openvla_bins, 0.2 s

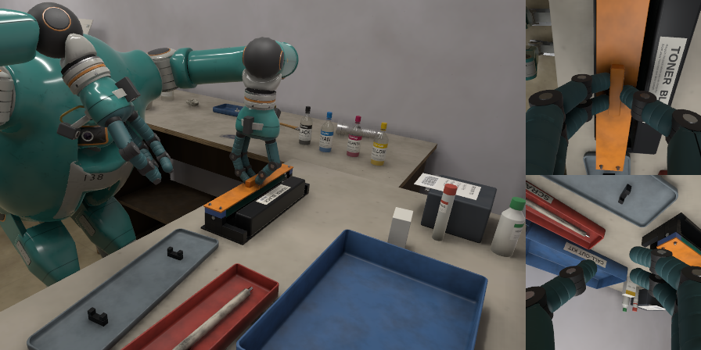R -160 -7 578, 54 82 20, -7 -19 98, 30, tips 0 -24 145, 12 23 147, -12 23 147. L -19 3 789, -8 91 41, 85 28 -45, 5, tips 0 13 143, 12 -8 146, -12 -9 145. Camera 379, 5 -92 -39

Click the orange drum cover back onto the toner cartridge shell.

128 128 128 128 128 128 62 128 128 128 128 128 128 128 128 128 128 123 126 128 128 128 0 128 128 128 128 128 128 128 128 128
